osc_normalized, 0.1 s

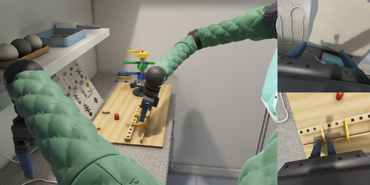R 620 -216 80, 28 -1 -96, -4 -100 0, 20. L 808 304 244, 0 0 -100, 0 100 0, 110. Base. Camera 488 787 642, 13 -91 -40, -99 -14 -2

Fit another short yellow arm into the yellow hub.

[0.014, -0.001, -0.052, 0.000, 0.000, 0.000, 0.64, 0.000, 0.000, 0.000, 0.000, 0.000, 0.000, -1.00, 0.000, 0.000, 0.000]
